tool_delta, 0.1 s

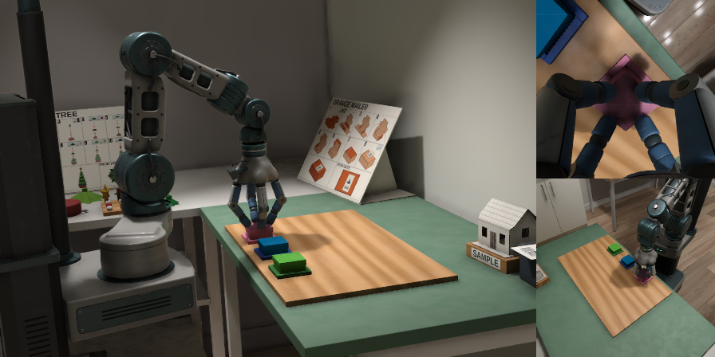R -51 473 1731, 0 100 0, -26 0 97, 37, tips 0 -27 157, 27 0 158, 0 28 158, -28 0 158. Base. Camera 535, -1 21 98, 100 6 0

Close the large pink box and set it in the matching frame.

R500500502500500500485t500503499i496500498m500495498r504500498 B500500500
